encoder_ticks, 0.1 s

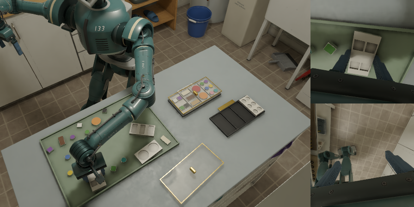R joints 51 82 -23 125 -77 115 -137, 310 -367 170, 0 0 -100, 0 -100 0, 110. L joints 88 35 -91 52 90 -87 71, 607 325 27, 0 0 -100, 81 -58 0, 56. Torso joints 337. Base. Camera 812 702 958, -54 -28 -79, -47 88 0
2623,2986,1786,3473,1168,3360,486,110,3045,2447,1013,2635,3070,1057,2857,56,337,0,0,2048

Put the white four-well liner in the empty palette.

2621,2988,1786,3473,1169,3357,485,110,3059,2452,1010,2644,3076,1046,2860,46,338,0,0,2048
